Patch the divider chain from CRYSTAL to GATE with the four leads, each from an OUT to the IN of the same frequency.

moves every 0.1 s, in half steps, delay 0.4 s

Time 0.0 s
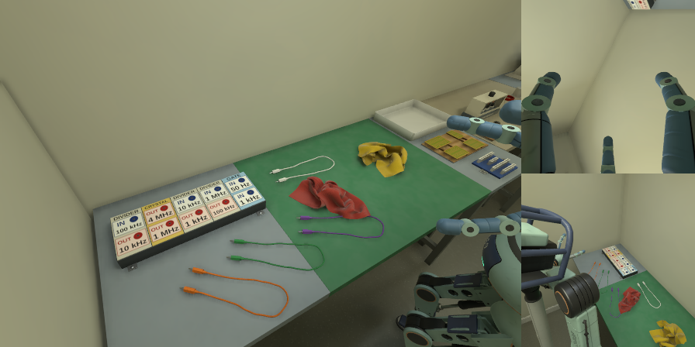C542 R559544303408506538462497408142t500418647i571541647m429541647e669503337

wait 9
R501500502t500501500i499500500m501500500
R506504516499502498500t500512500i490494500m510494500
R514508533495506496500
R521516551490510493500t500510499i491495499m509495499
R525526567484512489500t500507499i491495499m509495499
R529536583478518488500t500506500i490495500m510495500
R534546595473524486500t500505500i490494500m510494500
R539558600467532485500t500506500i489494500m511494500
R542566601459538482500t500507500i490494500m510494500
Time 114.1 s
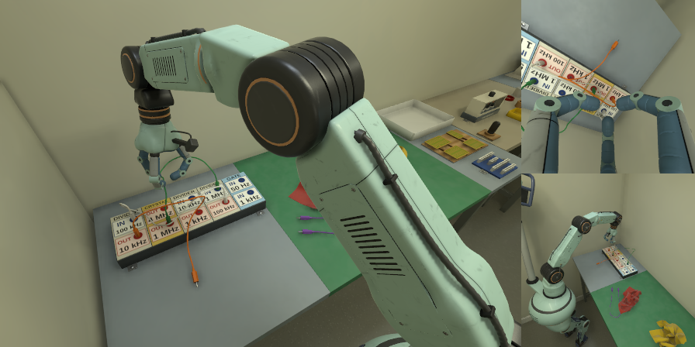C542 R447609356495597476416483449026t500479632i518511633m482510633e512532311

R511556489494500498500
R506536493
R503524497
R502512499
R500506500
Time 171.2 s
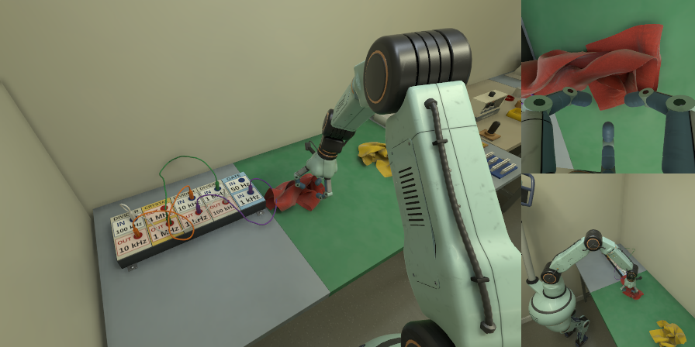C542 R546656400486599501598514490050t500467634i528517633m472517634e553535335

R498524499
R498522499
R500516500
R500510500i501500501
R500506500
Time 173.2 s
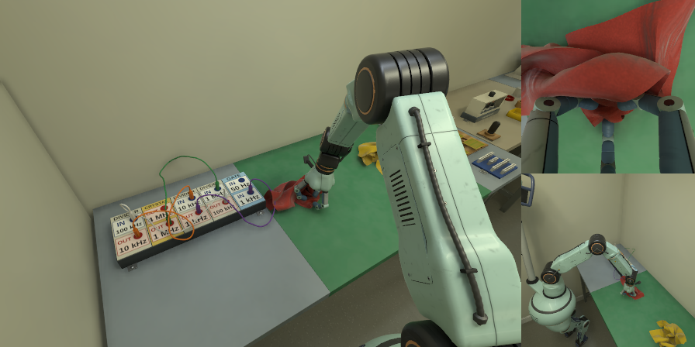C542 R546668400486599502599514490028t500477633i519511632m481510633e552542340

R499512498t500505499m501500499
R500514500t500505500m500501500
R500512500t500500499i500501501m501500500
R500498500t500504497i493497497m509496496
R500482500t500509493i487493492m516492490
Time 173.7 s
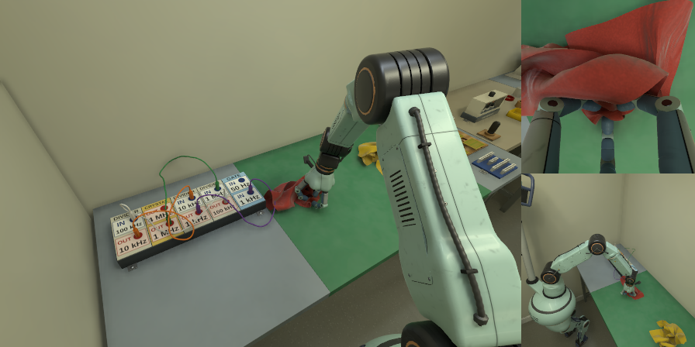C542 R546668400486599502599514490021t500482633i518510632m485508633e552542340

R500470500t500513491i482490487m519489485
R498466499t500511493m515491488
R498468499i487493491m513493491
R500470500t500511494i487493492
R502478501
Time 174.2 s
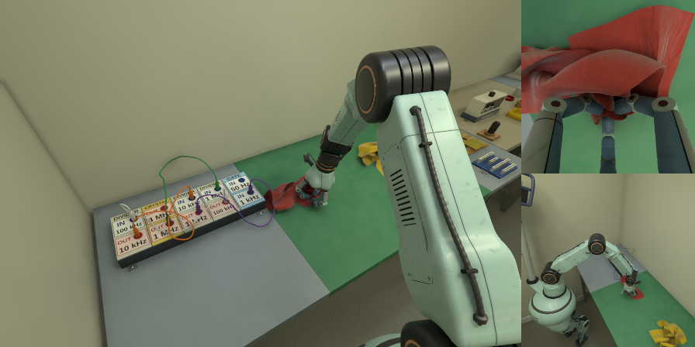C542 R546666400486599502599514490010t500487630i513507629m491505629e552541340

R500488500t500512493i486493490m514492490
R500496500t500512492i485492489
Rm515491489
Rt500513491m515491488
R500500500
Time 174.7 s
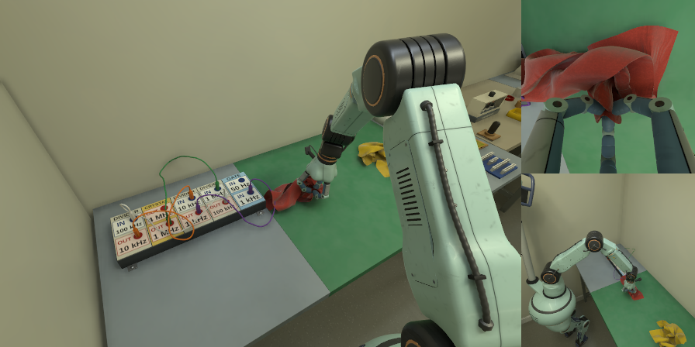C542 R546658400486599502599514490005t500489631i511506629m493504629e552536336

R502500501
R511500497i484491488
R525500492m516490488
R541500488
R553502488m516490487
R558504485t500514490
R561506484i484491487
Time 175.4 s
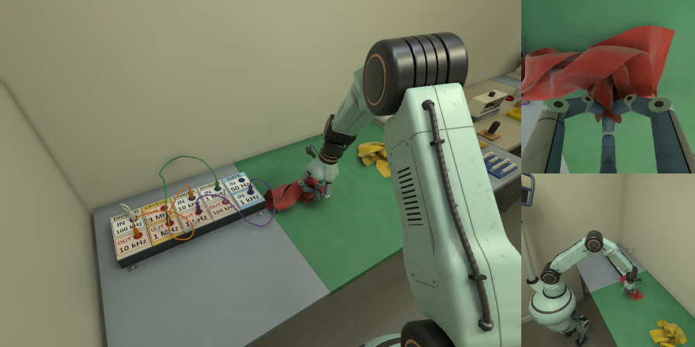C542 R548658399486599502599514490005t500489631i511506630m493504630e553536336

R556508484
R549508487
R538508490
R527506493
R518504495
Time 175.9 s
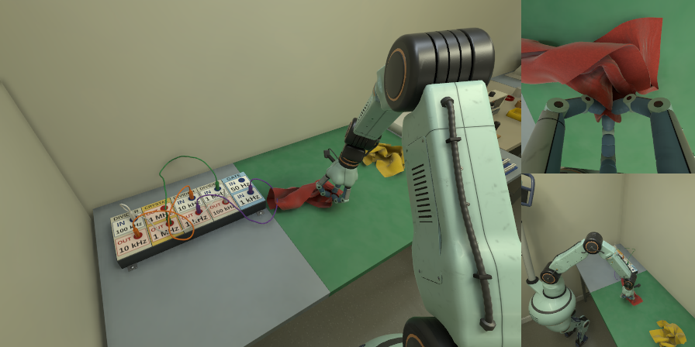C542 R563659395486599502598514490005t500489632i511506631m493504630e560534335

R511504497
hold
R502500501
R502500501
hold
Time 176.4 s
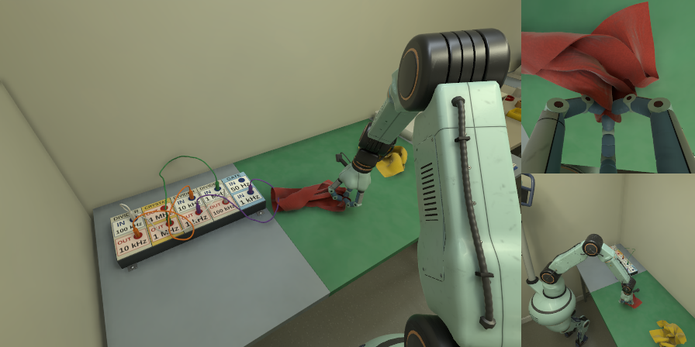C542 R571660393486599502599514490005t500489632i511506631m493504630e565534336

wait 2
R508502500
R518504501
R525506501
R527506501
R525504501
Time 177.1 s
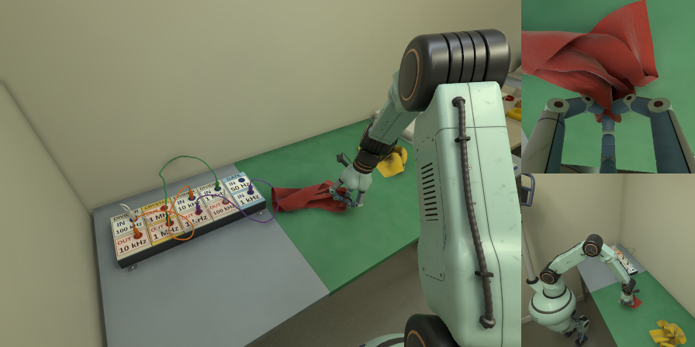C542 R572661393486599502599514490005t500489632i511506631m493504630e565535336

R520502502
R512502501
R506502500
hold
R502500501
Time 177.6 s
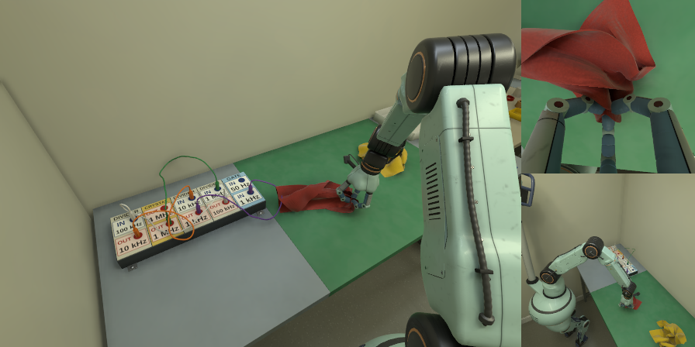C542 R578662393486599502599514490005t500489632i511506631m493504630e569536337

hold
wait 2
R506506500
R515512500
R516516500
R516518500
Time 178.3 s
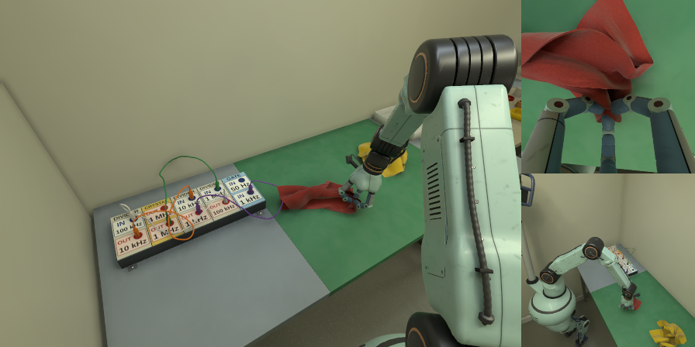C542 R580662393486599502599514490005t500489632i511506631m493504630e570536337

R512514501
R508510500
R504506501
Ri483491486
hold
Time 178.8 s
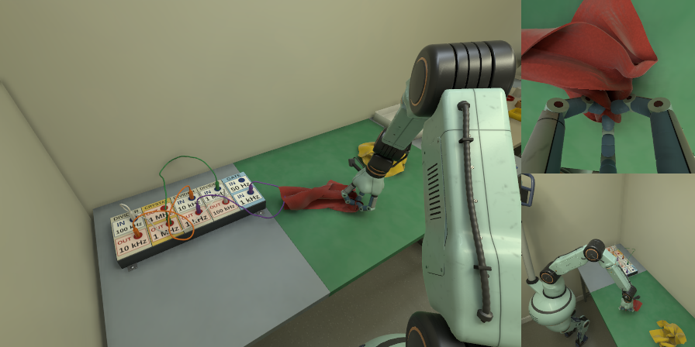C542 R583666393486599502599514490005t500489632i511505631m493504630e572538338

hold
Rt500512491i486493488m513492489
Rt500499497i498499496m500500497
Rt500484501i512508502m484509503
Rt500479502i517511503m478513504
Rt500480503i519513504m478513505
Rt500489501i511507502m489507502
R500500500t500497500i504502501
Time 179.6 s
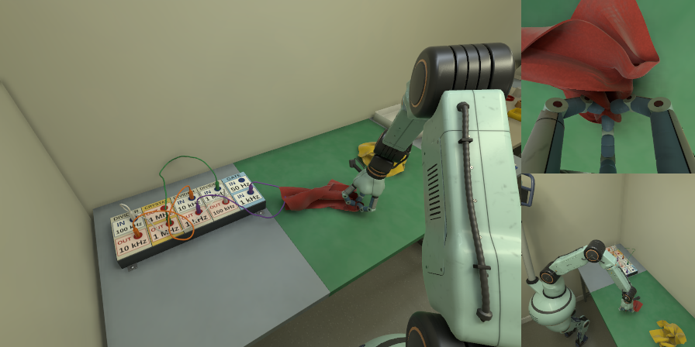C542 R583666393486599502599514490007t500487631i512505630m493504629e572539339

Rt500501500
Rt500502500i499499500
hold
hold
hold
hold
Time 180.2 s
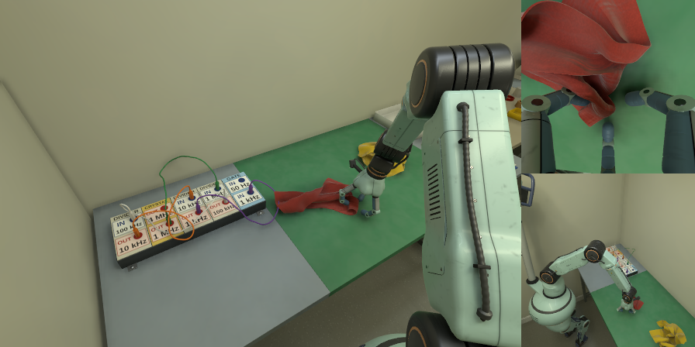C542 R584667393486599502599514490052t500465634i529517634m471517634e572539339

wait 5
R500498500
R500494500
R500488500
R501482498
R501476498
R501468498
R499458496
R498450491
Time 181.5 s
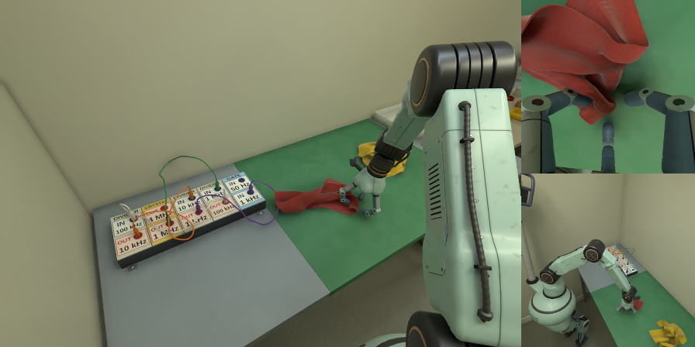C542 R584665393486599502599514490050t500467634i529516634m471517634e572539338

R498440485
R498428477
R498424468
R497426460
R495432451
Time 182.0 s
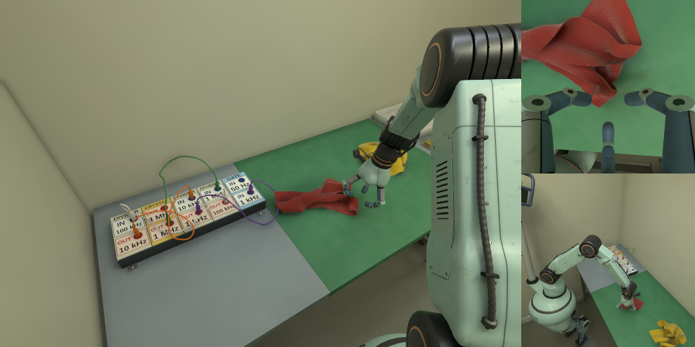C542 R583655392486599502599514490050t500467634i529516634m471517634e571532333

R495440445
R493448442
R495458445
R496470453
R498480464
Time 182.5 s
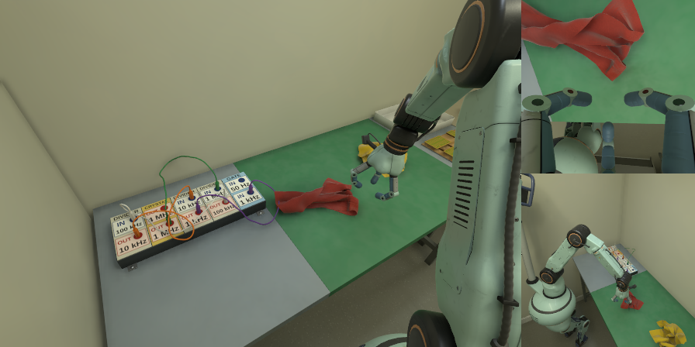C542 R582634381486599502599514490050t500467634i529516634m471517634e568519319

R497486474
R499492483
R499496489
R500498494
hold
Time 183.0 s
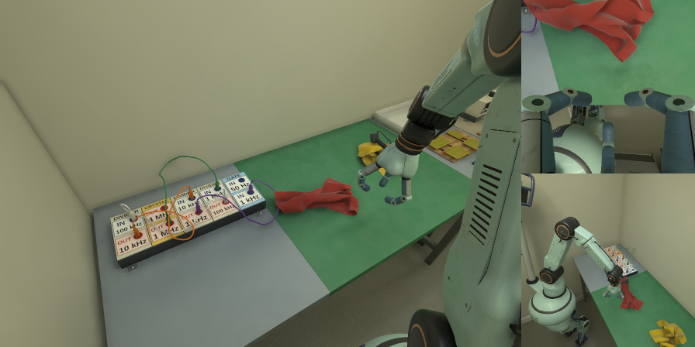C542 R581625368486599502599514490050t500467634i529516634m471517634e564510304

hold
hold
R499486510t500502500i498499499m503498499
R499480525500494500500t500507498i491495496m510494496
R498518543500482500500t500502500i497498499m503498499
R495566561500468500500t500507496i490494495m509495495
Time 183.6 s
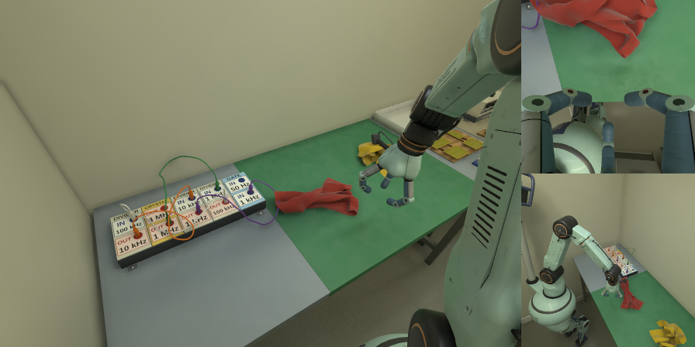C542 R581624366486599502599514490050t500467634i529516634m471517634e563509302

R496594574500456500500t500498500i503502501m496502501
R496602574500450500500
R497600557502456501500t500496501i506504502
R498590539502464501500
R498572520502476501500
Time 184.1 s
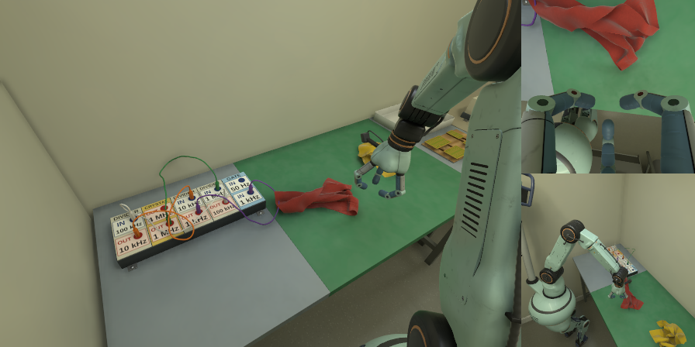C542 R580631377486599499599514508034t500473632i521512631m479512630e565514311

R500556508502488501500
R499538502
R498526499
R498522499
R501524498
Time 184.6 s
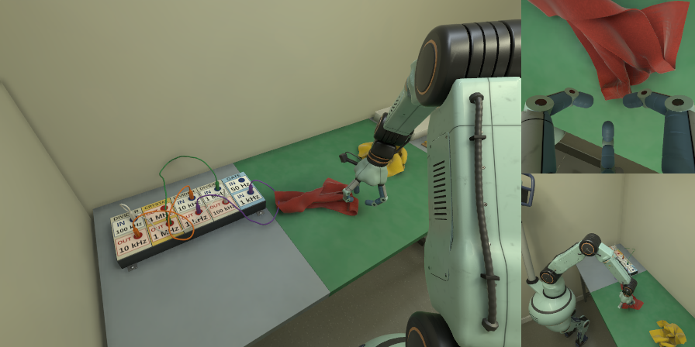C542 R580655388487599494591514540045t500469632i527516633m474515632e569531333

R501526498
R500526500
R500522500
R500516500
R500510500
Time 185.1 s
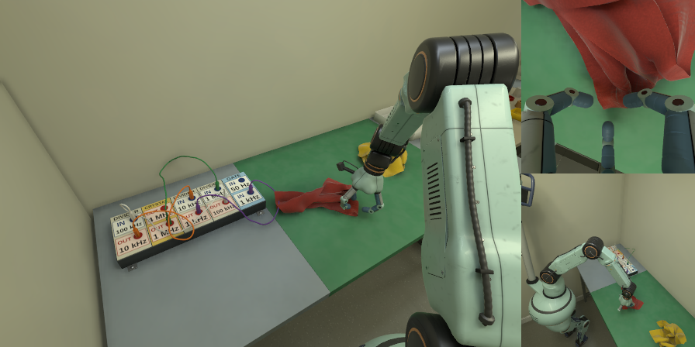C542 R580662388487599494590514540045t500469632i527516633m474515632e569536337

R500506500
hold
hold
hold
Rt500503500i496497500m504498500
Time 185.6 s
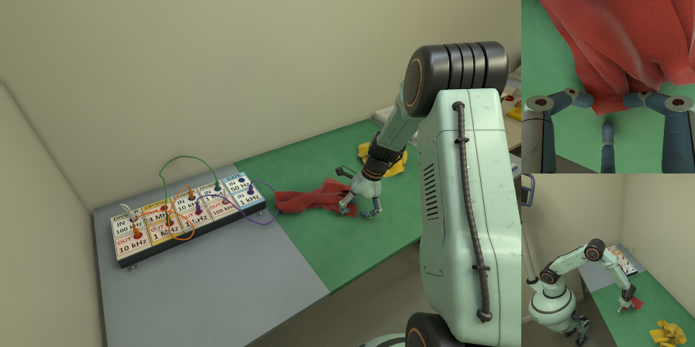C542 R580667388487599494590514540045t500469632i527516632m474515632e570539339

R500502500
R500504500i496497500m504498500
R500504500t500505500i496498500m504498500
R500504500t500505500i496498500m504498500
R500504500i496498500m504498500
R500504500t500503500i496498500m504497500
R500504500t500503500i496498501m504497500
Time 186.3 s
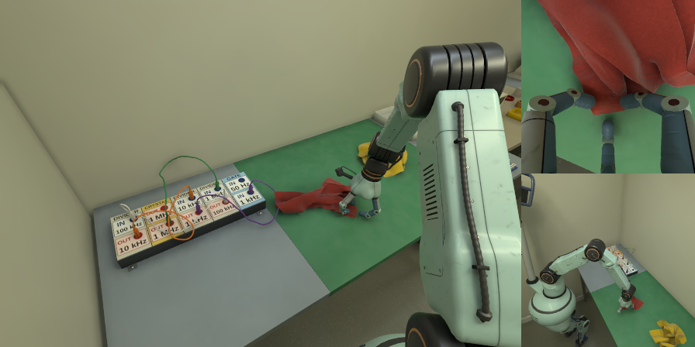C542 R580667388487599494590514540038t500472632i523513632m477513632e570539339

R501506498t500503500m504497500
Rt500504500i497499501m504498500
R501506498t500504500i497499501m504498500
R500508500t500504500m505498500
Rt500504500i497499502m505498500
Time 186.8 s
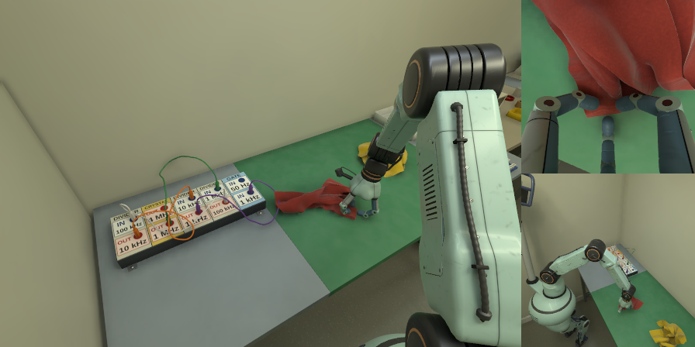C542 R580668389487599495590514540025t500478633i517509631m483510633e570540340

R499508498t500504500i501502502m505499500
R499510498t500505500m501501500
Rt500505500
R498498499t500504500
R500482500t500502499i497500500m505498498
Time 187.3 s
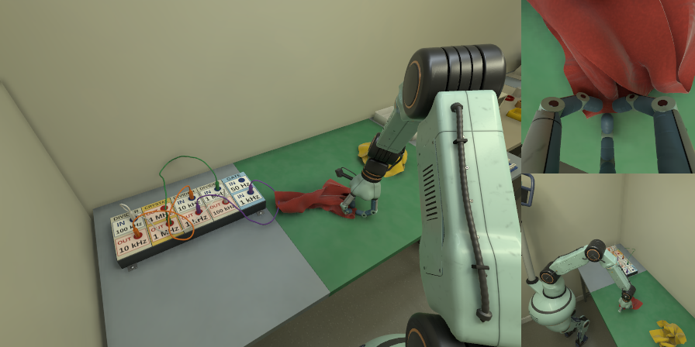C542 R580668389487599495590514540015t500483633i514507631m486506633e570540340

R500472500t500507495i489494494m512493492
R500468500t500511491i483490487m518490486
R500468500t500512491i484490487m516491486
R500472500t500501504i501500505m500500504
R499480502i500500505m500499504
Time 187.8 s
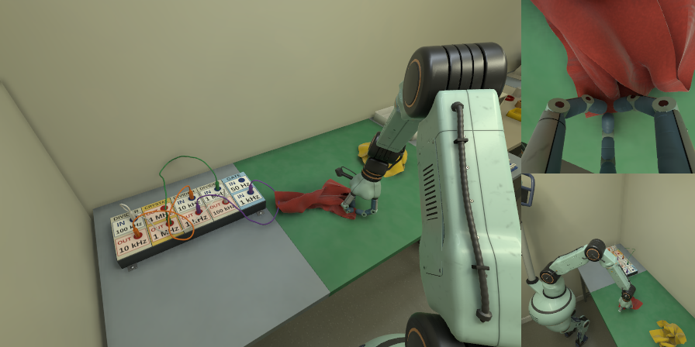C542 R580667388487599495590514540011t500489632i515509632m488507632e570539339

R499488502t500502503i499500504m501499503
Rt500503500i496498501m503498501
Rt500503498i497498498m503498498
R500500500t500504497i496498497m504497497
R498498501t500501498i500500498m501499498
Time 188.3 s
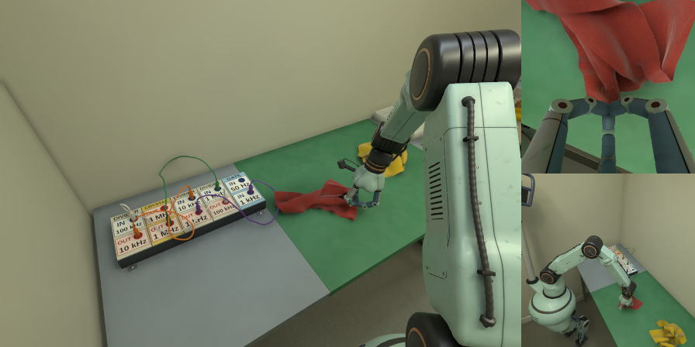C542 R580659388487599495590514540000t500493633i508505632m493504632e569534335

R495494503500498500500t500488503i511506503m489506503
R492490508500496500500t500473506i522512506m477513506
R487488511500494500500t500471505i524513506m475514506
R482488514500492500500
R481488517500490500500
R481492517500488500500t500498500
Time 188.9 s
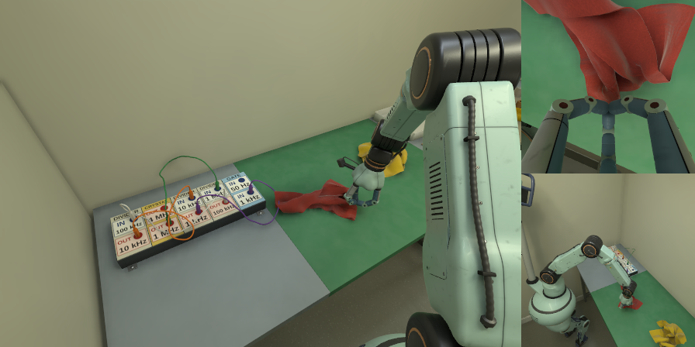C542 R579658389487599494590514541004t500491634i509506633m492505634e569534335

R477496516500488500500
R476498518500488500500
R478502519500488500500
R481508516500490500500
R484510512500492500500
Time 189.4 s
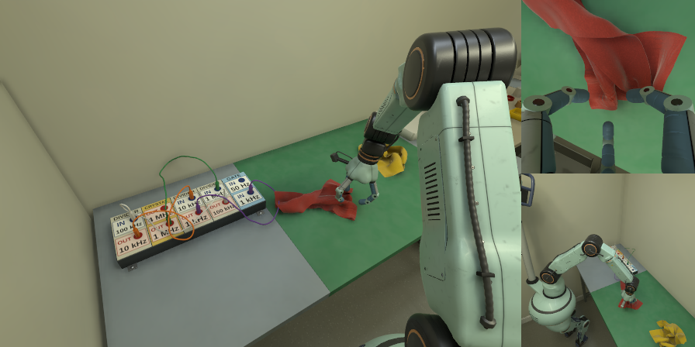C542 R575655393488599493586514548059t500462639i533518639m468519640e566534335

R489510509
R493512504502498501500
R497510503502498501500
R499506502500498500500
R500502500
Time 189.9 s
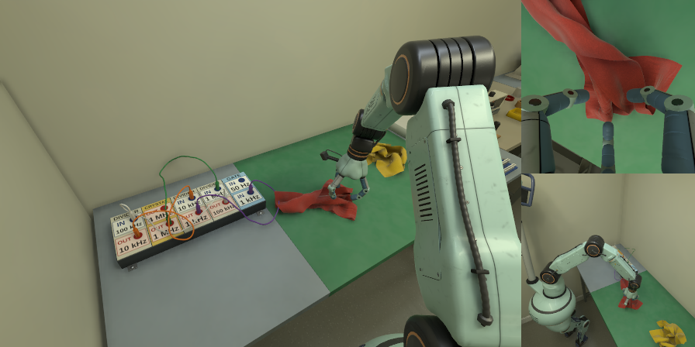C542 R569656397489599492581514557059t500462639i533518639m467519640e563537338

hold
R500506500
R500516500
R500522500
R500522500
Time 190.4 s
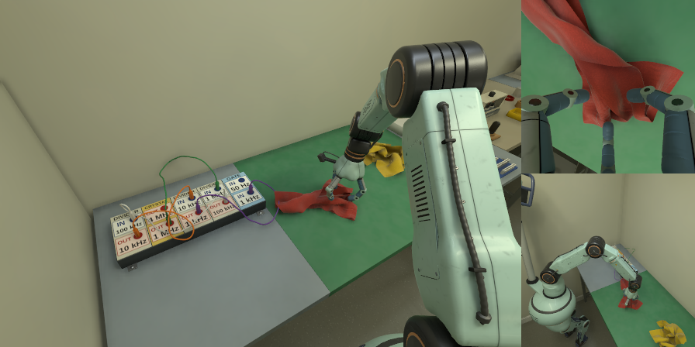C542 R568658398489599492580514558059t500462639i533519639m467519640e563539339

R500520500
R500518500
R500518500
R500516500
R500510500
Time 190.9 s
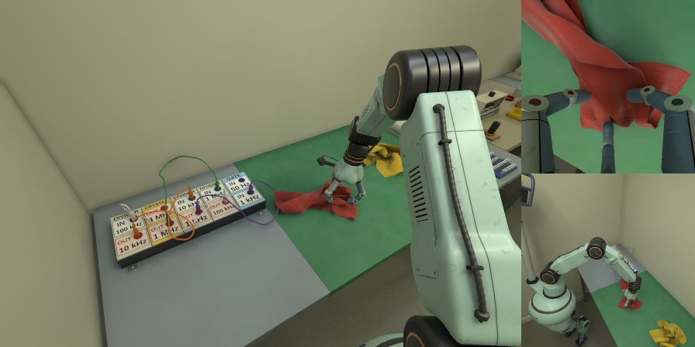C542 R568662398489599492580514558059t500462639i533519639m467519640e563541341

R501508498
Ri500501501
R498508499499500502500
R498508499i500502501
Rm499502502
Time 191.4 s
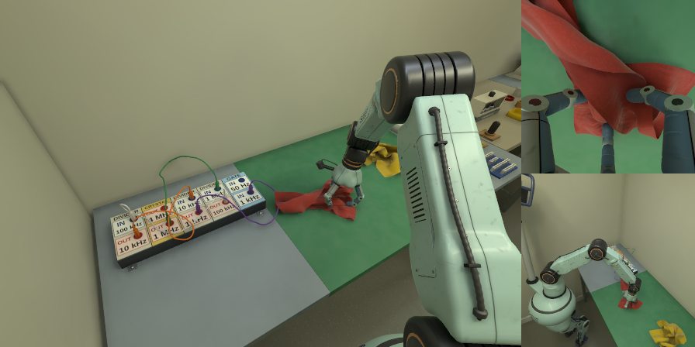C542 R568665398489599492580513558059t500462639i533518639m468518639e563543342

Ri499501499m500501500
Rt500504496i496498494m504498494
R501510498t500505493
R500508500i496498496m505498496
R500504500t500502497i495498498m505498499
R500504500t500501499i495498499m505498500
R500504500t500502500m505497500
Rt500503500i495497500m504497500
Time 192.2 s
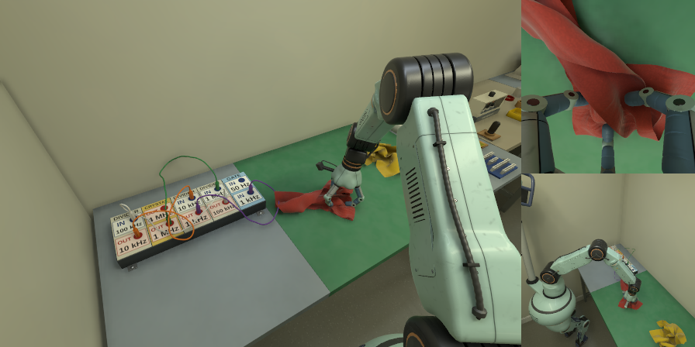C542 R568667398489599492580514558052t500466636i529517634m471516634e563544343

R498504499t500504500m504498500
R498506499i496497500m504498500
Ri496498500m504498500
R500506500t500506500i495498500m504498500
Rm504498501
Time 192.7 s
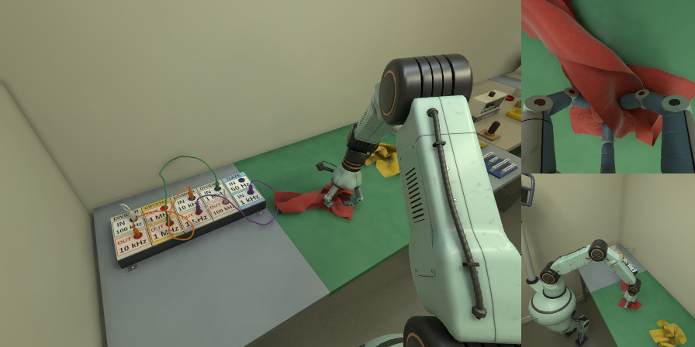C542 R568667398489599492580514558040t500469633i523513633m477513632e563544343

R501508498t500505500i495498501m504499501
Rt500505499i496498500m500501500
R501510498i499501500
Rt500505500
R500510500t500503498i495498498m505499499
R500512500t500508495i488493493m512494494
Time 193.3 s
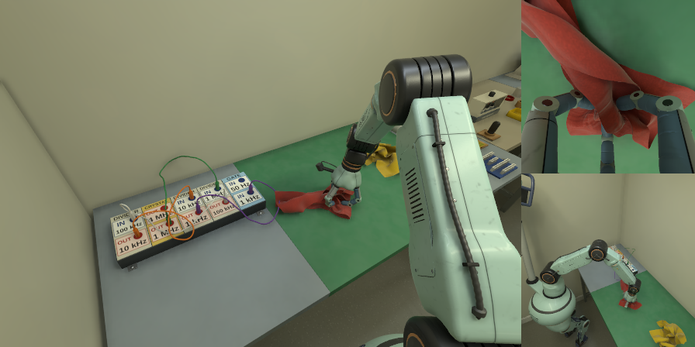C542 R568668398489599492580514558029t500475633i519510633m481510632e563545343

Rt500512492i482490488m518491489
R501510498t500512493i483491489m517491490
R501500498t500511495m512494494
R500484500t500511495i487492492
R500476500t500512494i486492491m510495495
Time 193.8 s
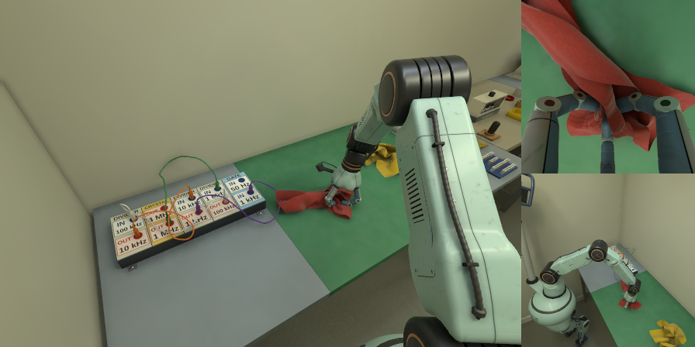C542 R568668398489599492580514558021t500480631i514508630m483509630e563545343

R500476500t500513493i485491490m511494494
R500478500t500514492i484491489m512494493
R500480500t500514491m513493492
R500484500t500515490i483490487
R500490500
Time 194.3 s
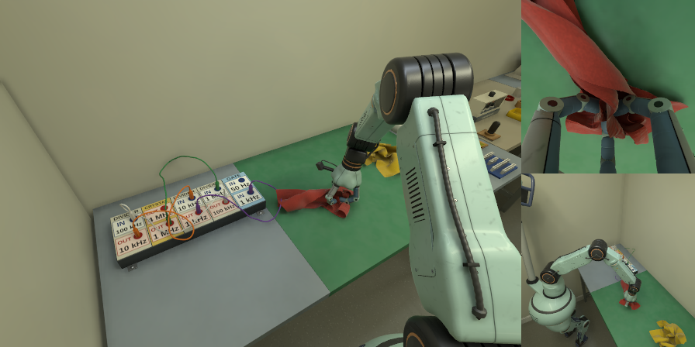C542 R568666398488599492580514558008t500484631i509505629m492504627e563543342

Rm514493491
Rt500515489i482490486
Rm514492490
Rt500516489
hold
